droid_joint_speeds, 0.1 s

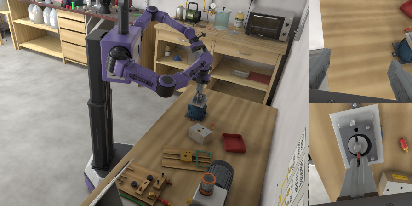R joints 75 23 107 86 32 125 -54, 533 -64 184, 0 0 -100, 94 -35 0, 3. L joints 155 70 17 113 118 31 -36, 561 281 272, 57 -51 -64, -66 -75 0, 94. Torso joints 787. Base. Camera 393 -1442 934, -8 84 -53, 99 13 6

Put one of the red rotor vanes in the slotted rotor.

[0.02, -0.06, -0.08, -0.09, -0.01, 0.03, -0.03, 1.00, -0.01, 0.00, 0.00, 0.00, 0.00, 0.00, 0.00, 0.00, 0.000, 0.000, 0.000, 0.00]
